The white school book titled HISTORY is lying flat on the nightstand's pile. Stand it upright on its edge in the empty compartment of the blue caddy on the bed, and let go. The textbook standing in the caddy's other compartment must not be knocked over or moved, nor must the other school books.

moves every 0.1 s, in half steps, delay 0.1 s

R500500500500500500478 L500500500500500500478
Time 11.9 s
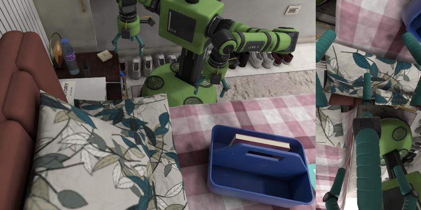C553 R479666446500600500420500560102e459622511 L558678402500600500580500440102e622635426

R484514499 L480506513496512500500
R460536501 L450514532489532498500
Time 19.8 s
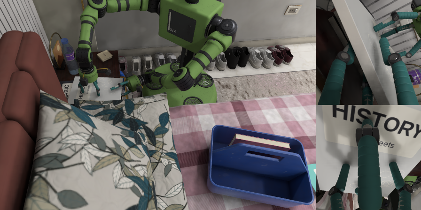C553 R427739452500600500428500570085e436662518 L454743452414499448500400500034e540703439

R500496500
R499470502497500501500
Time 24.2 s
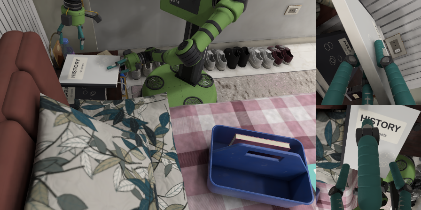C553 R422663451485597481428502569085e435606531 L454703452414500448500400500022e540663438

L562388461506486487500e533420431
L574384452508482484500e541410429
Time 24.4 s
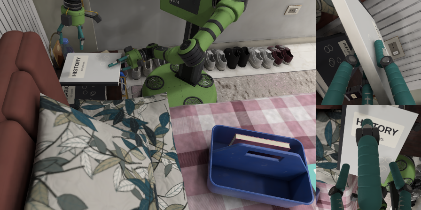C553 R422663451485597481428502569085e435606531 L457697450415503447497400499022e542658434

L585388446509482482500
L591392441509482482500
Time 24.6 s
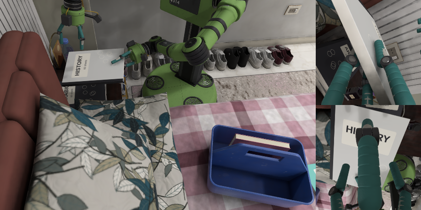C553 R422663451485597481428502569085e435606531 L463688447418509443491400496022e545651428

L593398437509480482500
L596402432510480480500e579418448
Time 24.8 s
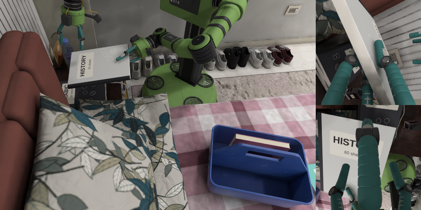C553 R422663451485597481428502569085e435606531 L470680442422516440485401492022e550644422

L597406430510480480500
L600410425511480479500
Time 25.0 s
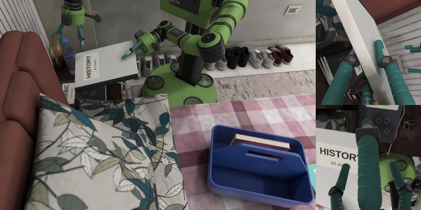C553 R422663451485597481428502569085e435606531 L477672437427523436479403488022e556638418

L601416424511480479500
L603420420511478479500
